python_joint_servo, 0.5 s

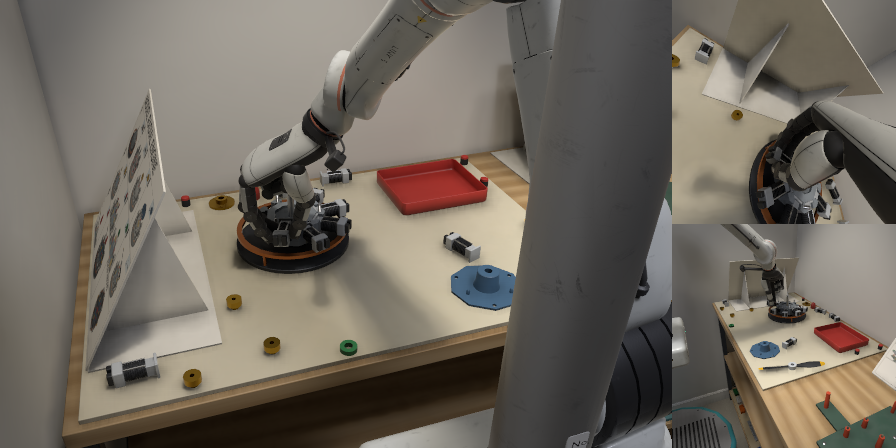R joints -7 19 110 40 40 -109, 624 169 91, 13 -8 -99, 44 90 -2, 18, tips 21 46 176, 34 86 178, 9 86 177, -15 61 79, -32 59 72. Torso joints 508. Base. Camera -245 325 628, 82 -24 -52, -29 -96 -2
arm.servo_j([-0.120, 0.324, 1.923, 0.696, 0.693, -1.897])
arm.gripper.move(0.018)
arm.move_thumb(0.021, 0.046, 0.176)
arm.move_index(0.034, 0.086, 0.178)
arm.move_middle(0.009, 0.086, 0.177)
arm.move_ring(-0.015, 0.061, 0.079)
arm.move_little(-0.032, 0.059, 0.072)
torso.move(0.508)
base.move(0.000, 0.000, 0.000)

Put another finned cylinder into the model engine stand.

arm.servo_j([-0.102, 0.326, 1.948, 0.796, 0.695, -2.022])
arm.gripper.move(0.004)
arm.move_thumb(0.024, 0.063, 0.171)
arm.move_index(0.031, 0.073, 0.174)
arm.move_middle(0.009, 0.080, 0.175)
arm.move_little(-0.031, 0.059, 0.072)
